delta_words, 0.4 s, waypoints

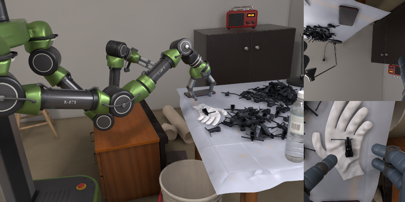R 195 406 1098, 9 100 4, -98 9 -17, 49, tips 0 -34 145, 12 33 147, -12 33 147. L -25 314 1335, 78 53 32, -38 0 92, 126, tips 0 75 145, 12 -74 147, -12 -74 147. Camera 1093, -2 36 93, 100 7 0

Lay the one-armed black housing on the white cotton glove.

R left 15 up 27 near 26 tipaway 0 open 1t500500500i500500500m500500500 L right 0
